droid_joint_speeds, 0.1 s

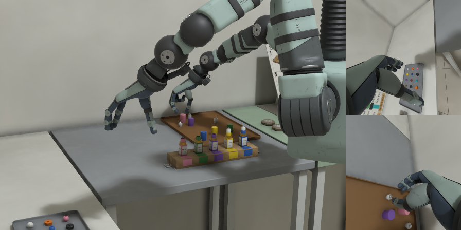R joints 116 35 -12 56 -28 -28 -32, 616 -467 871, -1 0 -100, 97 24 -1, 24, tips 12 21 104, 20 58 105, 6 58 105, -8 34 55. L joints 170 -13 -36 129 -34 -11 -11, 433 287 1053, 0 0 -100, -100 0 0, 81, tips 13 10 103, 18 -89 104, 3 -89 105, -11 -90 102. Torso joints 680. Base. Camera -109 1373 1444, 36 -89 -29, -92 -38 0

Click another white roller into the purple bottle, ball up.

[-0.13, 0.00, 0.05, -0.05, 0.06, 0.13, 0.03, 0.70, 0.000, 0.000, 0.000, 0.000, 0.000, 0.000, 0.000, 0.000, 0.000, 0.000, 0.000, 0.000, 0.00, 0.00, 0.00, 0.00, 0.00, 0.00, 0.00, 0.00, 0.000, 0.000, 0.000, 0.000, 0.000, 0.000, 0.000, 0.000, 0.000, 0.000, 0.000, 0.000, 0.000, 0.000, 0.000, 0.00]
